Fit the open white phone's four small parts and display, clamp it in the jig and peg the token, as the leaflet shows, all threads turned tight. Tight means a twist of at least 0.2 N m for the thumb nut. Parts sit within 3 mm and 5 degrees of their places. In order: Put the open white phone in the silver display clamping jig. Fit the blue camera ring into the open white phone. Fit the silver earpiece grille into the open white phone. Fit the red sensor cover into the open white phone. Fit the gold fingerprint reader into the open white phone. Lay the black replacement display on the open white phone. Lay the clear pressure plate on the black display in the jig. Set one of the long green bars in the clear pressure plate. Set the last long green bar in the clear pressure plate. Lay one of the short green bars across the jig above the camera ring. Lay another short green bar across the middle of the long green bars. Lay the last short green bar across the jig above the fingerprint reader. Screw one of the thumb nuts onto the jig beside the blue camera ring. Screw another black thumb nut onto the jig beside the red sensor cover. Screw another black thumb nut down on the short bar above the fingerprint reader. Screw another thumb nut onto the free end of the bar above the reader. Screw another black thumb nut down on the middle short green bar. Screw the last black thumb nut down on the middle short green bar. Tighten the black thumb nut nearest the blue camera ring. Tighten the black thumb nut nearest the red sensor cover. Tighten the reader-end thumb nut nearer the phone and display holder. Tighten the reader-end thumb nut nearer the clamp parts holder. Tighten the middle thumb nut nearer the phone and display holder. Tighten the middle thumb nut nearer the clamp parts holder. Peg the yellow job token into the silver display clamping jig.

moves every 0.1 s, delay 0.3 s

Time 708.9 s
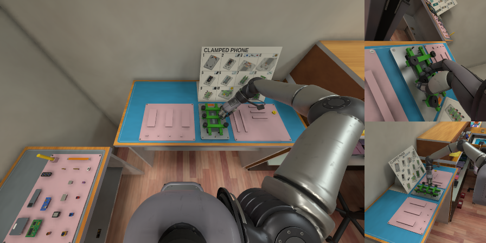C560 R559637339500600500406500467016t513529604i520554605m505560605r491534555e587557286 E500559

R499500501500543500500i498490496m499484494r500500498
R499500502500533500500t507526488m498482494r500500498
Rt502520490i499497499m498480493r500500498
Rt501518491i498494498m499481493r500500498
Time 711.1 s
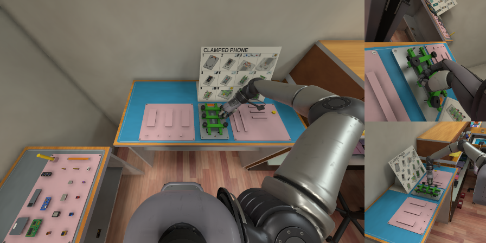C559 R559637339500600500406500467000t518540601i519544603m504561604r491534551e587557286 E500559

R498499503501543499500
R499500504501539500500t495515493i499493497m500486496r500501498
R499500505t496515493i499494498m500487497
R500500507501513500500t497514494i499495498m499488497r500501499
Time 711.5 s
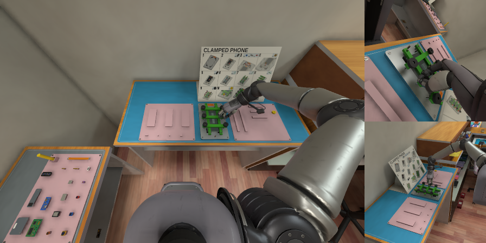C559 R559637339501600500400501501003t515537602i519543603m506562604r491535548e592555282 E500559

Rt497513494i498496498m498489497r500501499
Rt497511495i499497498m498490497
R500501507t497509496i499498499m498491497
hold
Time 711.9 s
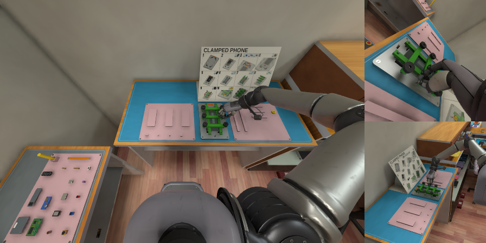C559 R559637338501600500401501517004t514536603i519543603m507562605r491536547e594553278 E500559

Rt498507497i499498499m498493498
Rt499503499i500499500m499497500
Rt500499500i500501500m500501500
Rt500498500i500502500m500502500
R500501506500499500500t499497500i500503500m500503500
R500500505500486500500t499496500i500505500m500504500
R499500505500472500500t499487501i501514501m499507501r500499504
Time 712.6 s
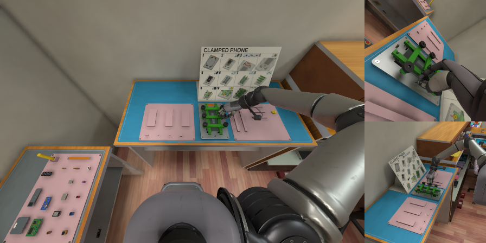C559 R559637339501600500401501517008t514534603i519545603m508564604r491536547e594553278 E500559

R498500505500460500500t499487501i501517502m498507501r500497505
R497500504500458500500t499499501i501505503m498498501r500498508
R496500503500468500500i500501502m499489501
Rt500505500i499501500
